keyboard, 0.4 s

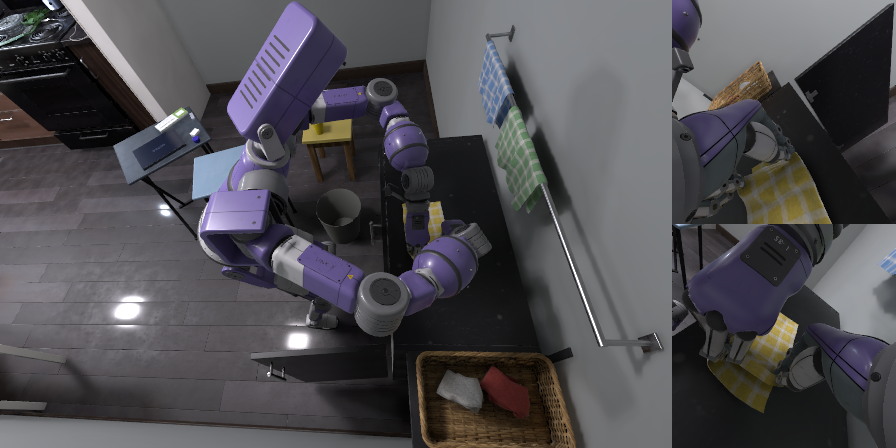R 204 895 444, 0 100 -6, 4 6 100, 0, tips 16 41 124, 23 49 125, 4 45 125, -13 47 122. L 101 896 443, -1 100 -6, 4 6 100, 0, tips 12 -43 125, 22 -46 124, 4 -51 126, -13 -47 122. Base. Camera 1750, -13 84 52, 99 15 0

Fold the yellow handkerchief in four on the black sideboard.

R> r22 w29 k3 index -1 -1 0 L> d2 r22 w29 k3
